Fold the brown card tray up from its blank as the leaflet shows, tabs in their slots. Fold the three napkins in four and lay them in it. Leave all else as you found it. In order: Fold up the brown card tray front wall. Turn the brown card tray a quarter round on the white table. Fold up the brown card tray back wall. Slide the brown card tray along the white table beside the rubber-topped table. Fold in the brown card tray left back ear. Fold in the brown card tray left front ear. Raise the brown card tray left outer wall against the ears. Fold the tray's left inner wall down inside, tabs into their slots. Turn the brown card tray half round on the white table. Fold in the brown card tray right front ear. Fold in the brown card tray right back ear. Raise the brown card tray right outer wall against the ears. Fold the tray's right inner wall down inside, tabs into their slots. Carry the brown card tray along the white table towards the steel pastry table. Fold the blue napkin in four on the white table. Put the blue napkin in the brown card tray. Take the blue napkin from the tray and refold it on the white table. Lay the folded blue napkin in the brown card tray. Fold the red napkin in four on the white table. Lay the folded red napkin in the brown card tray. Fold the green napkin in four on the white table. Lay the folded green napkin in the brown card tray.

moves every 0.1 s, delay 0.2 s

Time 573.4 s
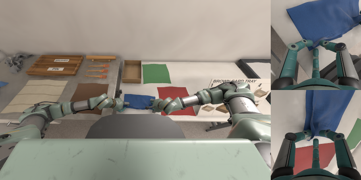C557 R538664320488590541534465587026t500478646i518511646m482510646e609583297 L481664319545585525588453502025t500521646i518490646m482490646e389601281 E500557

R500497499t500497500i502501500m498501500 L500498499t500503500i502499500m498499500
R500492496 L498493496
R501487493t500498500i502501500 L497488494
R502483491 L496483492
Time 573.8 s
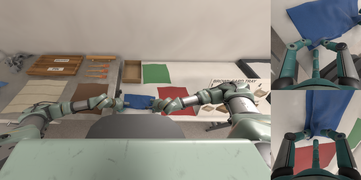C557 R537664320488590541535465587030t500476647i520512646m480511647e608583297 L481663319546585525588452501031t500524647i520488647m480488646e388601281 E500557

R502481490499499500500t500496500i504502500m496502500 L496482492t500503500i504498500m497498500
R503477492496498499500t500492500i507504500m492505500 L497479493498500501500t500508500i507496500m493496500
R503474494494496499500i507504500m493504500 L498475495497501501500i507496500
R503471497492494498500 L499472496496502502500
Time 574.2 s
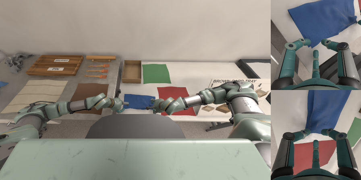C557 R538659317488591541534465587037t500473647i523513646m477513647e610581297 L479659317546585525588452501037t500527647i523487647m477487647e386599280 E500557

R503471497491493498500 L499471496495503502500
R502471497491493498500 L499471496495503502500
R502472496491493498500 L498473496495502502500
R502480497 L499480497
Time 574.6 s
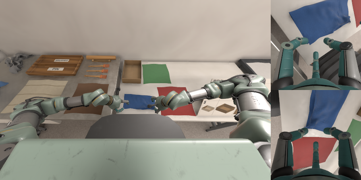C557 R539650316487594532528472592050t500467647i528517647m472516647e612573299 L479650316545587520589454502049t500533647i528484647m472484647e385595284 E500557

R501488497496497499500 L499488497
hold
hold
hold
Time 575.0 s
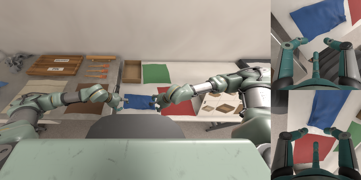C557 R540644315487596525523479595050t500467647i529517647m472516647e613565300 L478644315544588517589455502050t500533647i529484647m472484647e385591287 E500557

R497499499501493499500t500497500i503501500m497502500 L502501505497494502500t500502500i502499500m498499500
R493498499502485499500 L503503511494487503500
R490498499503479498500i502501500 L504504516492481505500
R490497499503477498500 L504504516491479505500
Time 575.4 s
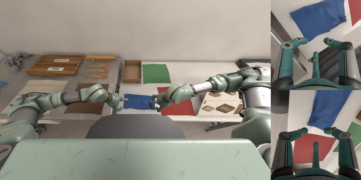C557 R539644315487596524519478596053t500466647i530517647m470517647e613565301 L478644315543589516590456505052t500534647i529483647m471483647e385590287 E500557

R490497498503477498500 L503504516491479505500
R490497498503477498500e493492507 L503503517491479505500
R489497498503477498500e491492508 L503503517491479505500
R489497498503477497500 L504503517491479505500
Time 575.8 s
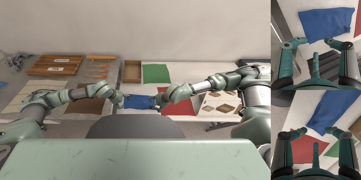C557 R536644315483596523494475597056t500464647i531518647m469518647e612564302 L479646321534593516588463530054t500535647i530483647m470483647e391592292 E500557

R489497499503477497500 L504504516491479505500
R489497498503477497500 L504504516491479505500
R489497499503477498500 L503504517491479505500
R489497498503477498500 L503504517491479505500
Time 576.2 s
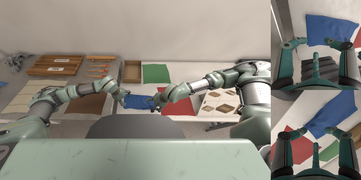C557 R532643314480596522468473591056t500464647i531518647m469518647e609562305 L480648327525596513579472554054t500535647i531483647m470483647e398593297 E500557

R490497499503477498500 L503506516491479505500e521495517
R489497498503477498500 L503507516491479505500e521491519
R489497498503477497500 L503511515493479506500e521489519
R489498498503477497500 L503514515494479507500e523491517
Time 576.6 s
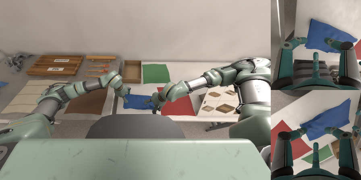C557 R528643314477595519445471578056t500464647i531518647m469518647e607560307 L481650332517598507565483574054t500535647i531483647m470483647e405593302 E500557

R489497499503477497500 L503517514496480507500e524492516
R489497499503477498500 L503519514496480508500e525494514
R489498498504477498500 L503520512496480508500e526495514
R488498498505476498500 L503519511497481507500e526496512
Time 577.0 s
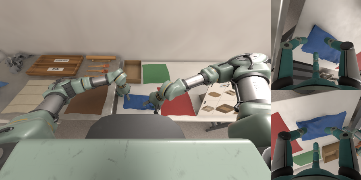C557 R525642314475596516425471560056t500464647i531518647m469518647e603557309 L482656337508600503547494588054t500535647i531483647m470483647e412590308 E500557

R488499499506476499500 L502517508498487505500
R488498499506476499500 L500515505499493503500
R488499499507476499500 L500513502
R488499498507476499500 L499512500
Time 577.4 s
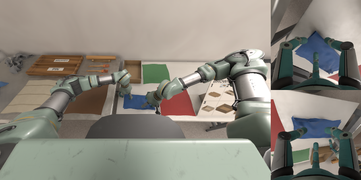C557 R521642314473595514412470536056t500464647i531518647m469518647e599555312 L483662341500600500529500596054t500535647i531483647m470483647e419589311 E500557

R488499499507475498500 L500507499
R488499499506476498500
R488498500507476498500
R488499499506476499500
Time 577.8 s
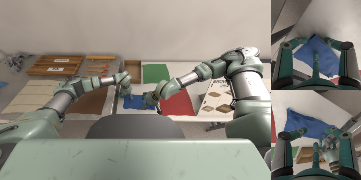C557 R518642314471595514406469511056t500464647i531518647m469518647e596554314 L483666342499600500528501596054t500535647i531483647m470483647e422591311 E500557

R488499499507475499500
R488499499506475499500
R488498499507476499500
R488498499506476499500
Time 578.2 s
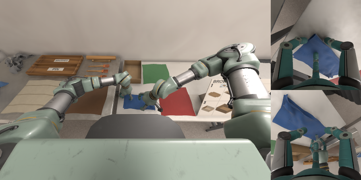C557 R513642314468594512407471479056t500464647i531518647m469518647e592552316 L483666341499600500528500596054t500535647i531483647m470483647e422591311 E500557

R488499498507476499500
R488499499507476499500
R488499499507476499500e488499504
R489499500506477498500e488499504
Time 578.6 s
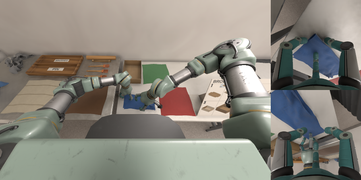C557 R509642314467594510416475452056t500464647i531518647m469518647e588549318 L483666341499600500528500596054t500535647i531483647m470483647e422591311 E500557

R492499499504483499500e491498503
Re493498502
hold
R500498498
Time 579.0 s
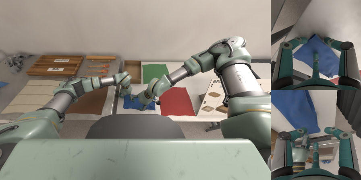C557 R506642314466594508430480432056t500464647i531518647m469518647e584549320 L483666341499600500528500596054t500535647i531483647m470483647e422591311 E500557

hold
hold
hold
L499500499499499498500
L498501499498499497500
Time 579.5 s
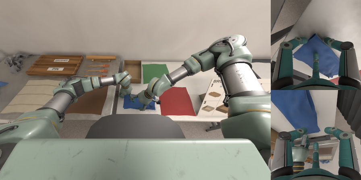C557 R506642314466594507431480431056t500464647i531518647m469518647e583548320 L483666341499600500528500596054t500535647i531483647m470483647e422590311 E500557

L498501499
hold
hold
hold
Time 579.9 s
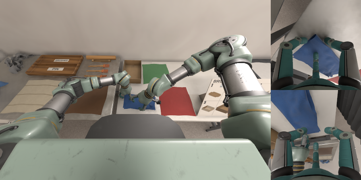C557 R506642314466594507431480431056t500464647i531518647m469518647e584548320 L483666341502600498527501596054t500535647i530483647m470483647e421591310 E500557

L500500499
L500501499
hold
hold
L500502499
hold
hold
L500501499
hold
hold
Lt500501500i500501501
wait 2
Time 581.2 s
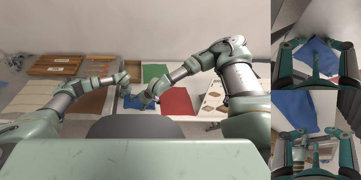C557 R506642314466594507431480431056t500464647i531518647m469518647e583548320 L483667342502600498527501596054t500535647i531482646m470483647e421591311 E500557

Lt500495500i496503500m504503500
Lt500495500
Lt500495500i496503500m504502500
Lt500495500i496503500m505502500
Lt500495500i496502500m504502500
L500502498t500495500i496502500m504503500
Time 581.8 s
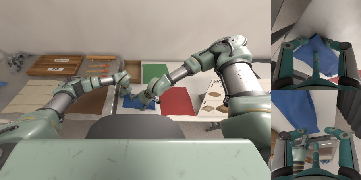C557 R506642314466594507431480431056t500464647i531518647m469518647e583548320 L483667342502600498527501596046t500530647i528484646m473485647e421591311 E500557

Lt500495500i496502500m504503500
Lt500495500i496502500m504503500
L499501498t500495500i496502500m504502500
Lt500495500i496502500m504502500
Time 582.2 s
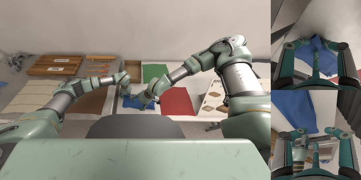C557 R506642314466594507431480431056t500464647i531518647m469518647e583548320 L483667342502600498527501596035t500524647i524486646m478488647e421591310 E500557

Lt500495500i496502500m504502500
L499502498t500495500i496502500m504502500
Lt500495500i496502500m504502500
Lt500495500i496502500m504502500
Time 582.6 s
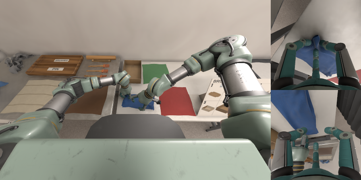C557 R506642314466594507431480431056t500464647i531518647m469518647e583548320 L483667342502600498527501596025t500518646i520489646m482490646e421591310 E500557

Lt500495500i496502500m504502500
Lt500495500i496502500m504502500
Lt500495500i496502500m504502500
Lt500495500i496502500m504502500
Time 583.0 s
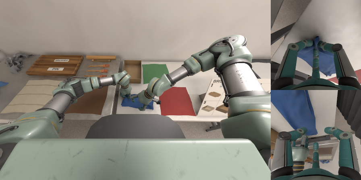C557 R506642314466594507431480431056t500464647i531518647m469518647e583548320 L483667342502600498527501596015t500513647i516491646m486492646e421591310 E500557

L500501498t500495500i496502500m504502500
Lt500495500i495503500m501500500
Lt500494499i494503499m500500499
Lt500493499i494504499
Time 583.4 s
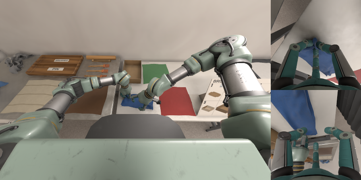C557 R506642314466594508431480431056t500464647i531518647m469518647e583548320 L483666342502600498527501596010t500509647i514492647m488493647e421591311 E500557

Lt500496499i493504499
L500502498t500499499i496503499
Lt500493496i492505495m508505496
L500502498t500487493i486508491m515509492
L500501498t500483491i481511488m519511489
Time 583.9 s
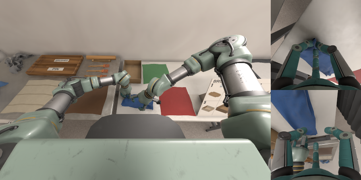C557 R506642314466594508431480431056t500464647i531518647m469518647e584548320 L483666342502600498527501596008t500506648i511493648m486492647e421591311 E500557

L500501498
hold
hold
L500502498
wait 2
R494500500500501498500 L500500498496500499500
R488501502499502496500 L500499499491500499500
R482502503499502494500 L500498500487501499500
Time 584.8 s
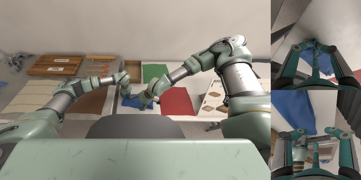C557 R506642314466594508431480431056t500464647i531518647m469518647e583548320 L483666342502600498527501596006t500505647i511493647m487492647e421591311 E500557

R480502504499502494500 L500498501486501499500
R480501503499503494500 L500497501486501499500
R481501503499503494500 L500496501487500499500
R481501503499503494500 L500495500487500499500
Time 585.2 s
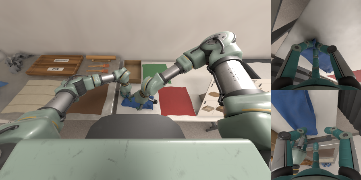C557 R501643315472596507428483433056t500464647i531518647m469518647e575546322 L483666342503599485528514595005t500504647i511492647m487492647e424590312 E500557

R482502503499503494500 L500495500487501499500
R481503503499503494500 L500496501486501499500
R481504504499503494500 L500496501486501499500
R480507506499503493500 L501496501486501500500
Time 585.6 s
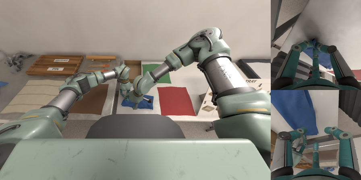C557 R495644317478597506424488436056t500464647i531518647m469518647e564544324 L483665342504595470529528592005t500504647i511492647m488492647e429588314 E500557

R480510507498504493500 L501496501488501500500
R480513508498505492500 L501497500491500500500
R480514509498505492500
R480515509499505492500e470519497
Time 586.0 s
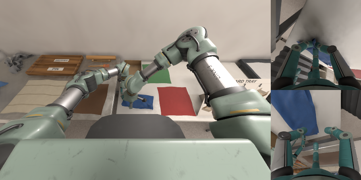C557 R489646319486599505421492439056t500464647i531518647m469518647e552543325 L483664342504589455530542586005t500504647i511492647m488492647e439586316 E500557

R479515509499505492500e475527496 Le505499499
R481516508499505492500e479534495
R483515507498505493500e481533494 L500497498
R488516505499504495500e486530494
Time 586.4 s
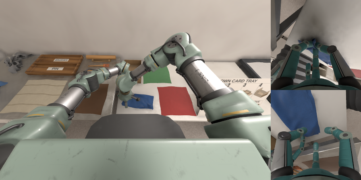C557 R482651323496600504417499444056t500464647i531518647m469518647e541548324 L483664342504588453530544585005t500504647i511492647m488492647e442585317 E500557

R493518503e494531495
R497517502e501530496
R499517502e504528496
R500512501
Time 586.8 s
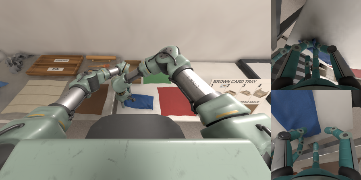C557 R478658325502600502415503447056t500464647i531518647m469518647e535559322 L483665342504588453530544585005t500504647i511492647m488492647e442586316 E500557

hold
hold
hold
hold
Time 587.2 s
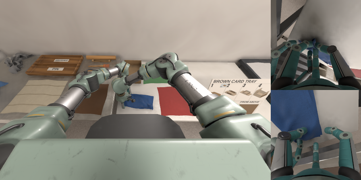C557 R478662325502600502415503447056t500464647i531518647m469518647e536565321 L483664342504588453530544585005t500504647i511492647m488492647e442586317 E500557

R501498499
hold
R502498499
R502498499 L501498497
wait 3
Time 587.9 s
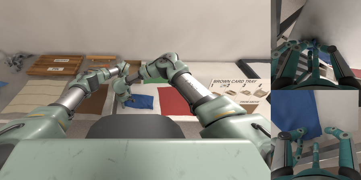C557 R478662325502600502415503447056t500464647i531518647m469518647e536565321 L483664342504588453530544585005t500504647i511492647m488492647e442586317 E500557

R501502501500499500500
R501505502500498500500
R501508503500497500500
R501508503500496500500
R501508502
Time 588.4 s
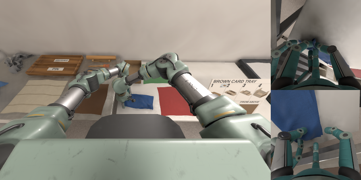C557 R478663326502600502415503447056t500464647i531518647m469518647e536566321 L483664342504588453530544585005t500504647i511492647m488492647e442586317 E500557

R501507502
R501505501 Lt500487493i484511490m516509491
Lt500485492i482512489m517510490
hold
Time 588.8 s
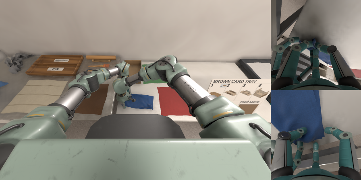C557 R478665327502600502417503444056t500464647i531518647m469518647e536568320 L483664342504588453530544585005t500504647i511492647m488493647e442586316 E500557

Lt500485491
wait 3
R501500499
hold
R501501499
hold
hold
Rt500500499 L501498498
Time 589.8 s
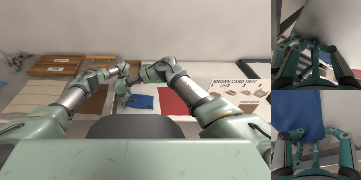C557 R478667327502600503417503444056t500464647i531518646m469518647e536569320 L483664342504588453529544585005t500504647i511492647m488493647e442586317 E500557

R501501500
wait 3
Rt500500501
Ri500501501
hold
hold
Rt500504500i497499501m504498500
Rt500505500i496498500m504497500
Rt500505500m504497500
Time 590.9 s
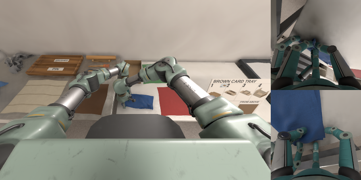C557 R478667327502600502417503444056t500464647i531518646m469518647e536569320 L483664342504588453530544585005t500504647i511492647m488493647e442586317 E500557

Rt500505500i495497500m504497500
Rt500505500m504498500
Rt500506500i496497500m504498500
Rt500506500i496497500m504498500
